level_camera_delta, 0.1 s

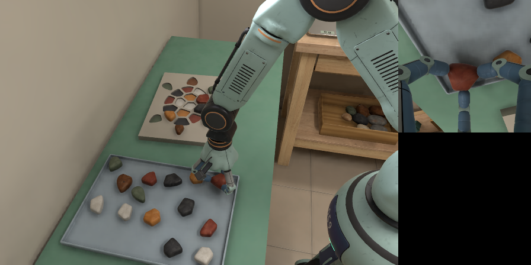R 42 729 572, 0 100 0, -46 0 89, 42, tips 0 -32 135, 24 14 132, -25 14 132. Base. Camera 765, -1 69 72, 100 1 0

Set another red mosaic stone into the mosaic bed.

R499484504500500500485t500508497i490494494m512495494
